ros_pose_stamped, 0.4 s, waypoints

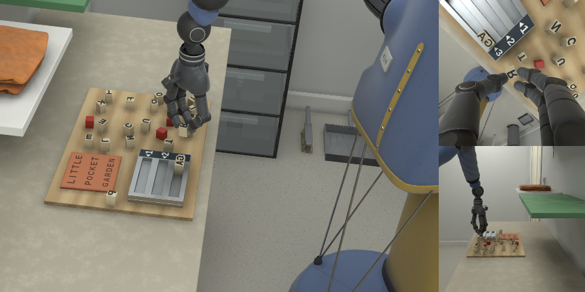R 635 -70 99, -1 0 -100, 49 -87 0, 13, tips 0 -19 175, 15 19 178, -15 15 176. Base. Camera 955 1357 1148, -22 -76 -61, -97 21 9
pose: {position: {x: 0.6352, y: -0.0696, z: 0.0993}, orientation: {x: 0.967, y: 0.253, z: -0.003, w: 0.001}}
gripper: {position: 0.0131}
thumb: {thumb_x: 0.0000, thumb_y: -0.0186, thumb_z: 0.1755}
index: {index_x: 0.0152, index_y: 0.0192, index_z: 0.1782}
middle: {middle_x: -0.0152, middle_y: 0.0148, middle_z: 0.1759}
base: {forward: 0.0000, left: 0.0000, turn_left: 0.000}

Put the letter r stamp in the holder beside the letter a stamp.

pose: {position: {x: 0.6489, y: -0.0376, z: 0.1000}, orientation: {x: 0.994, y: -0.105, z: -0.024, w: -0.001}}
gripper: {position: 0.0003}
thumb: {thumb_x: 0.0000, thumb_y: -0.0136, thumb_z: 0.1736}
index: {index_x: 0.0152, index_y: 0.0119, index_z: 0.1761}
middle: {middle_x: -0.0152, middle_y: 0.0145, middle_z: 0.1758}
